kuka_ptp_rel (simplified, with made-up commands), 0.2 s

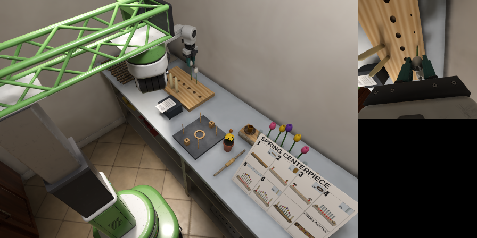R joints -65 75 91 47 -80 -79 108, 829 382 176, 0 0 -100, 100 0 0, 28. Torso joints 601. Base. Camera 51 -592 1057, 35 55 -76, 79 -61 -8

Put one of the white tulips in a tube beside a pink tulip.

PTP_REL {A1 -1.74, A2 2.99, A3 -0.94, A4 4.74, A5 -1.06, A6 -3.41, A7 -2.53}
GRIP(25.0)
